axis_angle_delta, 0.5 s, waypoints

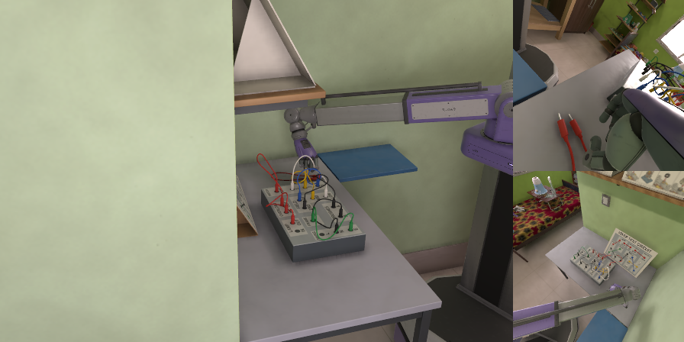R 473 -548 846, 0 -3 -100, 18 98 -3, 9, tips 17 28 104, 18 68 105, 6 36 87, -9 31 78, -18 32 70. Base. Camera 1866 964 1928, -53 -71 -47, -80 60 0

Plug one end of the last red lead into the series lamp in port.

position: 0.0 0.1 -0.5; rotation: -0.77 -0.63 -0.06 0.2; thumb: 0.0 0.0 0.0; index: 0.0 0.0 0.0; middle: 0.0 0.0 0.1; ring: 0.0 -0.1 -0.1; little: 0.0 0.0 0.1
